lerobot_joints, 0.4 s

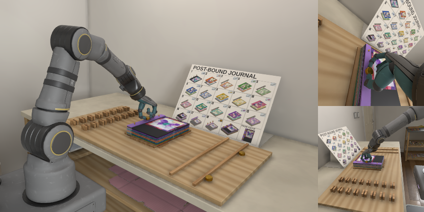R joints -8 14 8 106 -42 40 71, 523 60 889, -2 1 -100, 88 -48 -3, 7, tips 12 26 90, 22 52 92, 6 38 52. Torso joints 440. Base. Camera -265 -634 1254, 75 60 -28, 64 -77 5
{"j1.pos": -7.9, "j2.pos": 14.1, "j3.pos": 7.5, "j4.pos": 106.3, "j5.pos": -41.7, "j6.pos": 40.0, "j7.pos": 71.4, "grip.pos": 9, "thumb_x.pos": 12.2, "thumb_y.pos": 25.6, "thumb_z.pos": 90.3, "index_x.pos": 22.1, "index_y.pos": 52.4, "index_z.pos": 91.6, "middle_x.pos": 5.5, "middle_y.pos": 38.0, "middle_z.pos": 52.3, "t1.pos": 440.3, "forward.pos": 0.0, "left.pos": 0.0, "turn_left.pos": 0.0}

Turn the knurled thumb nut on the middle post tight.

{"j1.pos": -19.6, "j2.pos": 34.4, "j3.pos": 0.9, "j4.pos": 76.9, "j5.pos": -35.5, "j6.pos": 83.6, "j7.pos": 116.5, "grip.pos": 0, "thumb_x.pos": 18.2, "thumb_y.pos": 37.0, "thumb_z.pos": 84.6, "index_x.pos": 17.0, "index_y.pos": 40.2, "index_z.pos": 84.7, "middle_x.pos": 5.5, "middle_y.pos": 38.1, "middle_z.pos": 52.2, "t1.pos": 440.3, "forward.pos": 0.0, "left.pos": 0.2, "turn_left.pos": 0.0}
